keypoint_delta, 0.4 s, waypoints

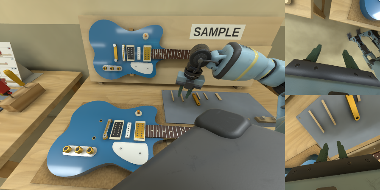R 217 358 359, 0 100 0, 93 0 -36, 29. L -465 273 -92, 0 100 0, 100 0 -8, 70. Base. Head -32 45. Camera 1304, 0 71 71, 100 0 0

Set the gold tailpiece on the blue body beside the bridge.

R623534542498499482504499515 L500500500495500501504500500 B500500500 E501500
